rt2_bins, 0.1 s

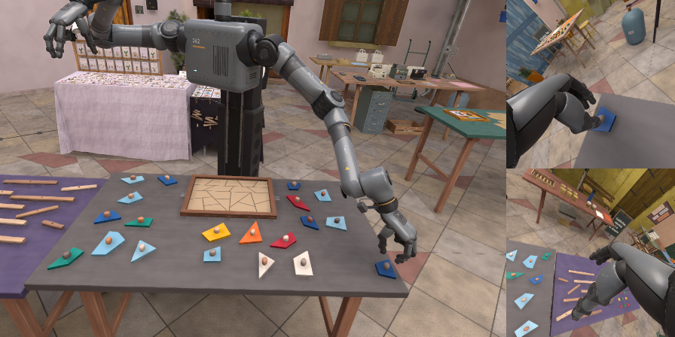R 525 -209 528, 0 0 -100, 100 0 0, 96, tips 17 -13 122, 29 106 123, 6 107 125, -13 40 67. L 335 798 77, 1 0 -100, -18 -98 0, 26, tips 16 -26 124, 25 -69 125, 6 -68 125, -13 -40 67. Base. Camera 1073 705 674, -78 -40 -49, -49 87 6

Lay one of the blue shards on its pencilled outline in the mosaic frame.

0 128 128 128 128 128 128 0 128 128 128 128 128 128 128 128 128 128 128 128 127 128 123 127 128 130 184 128 128 128 128 128 128 128 128 128 128 128 128 128 128 128
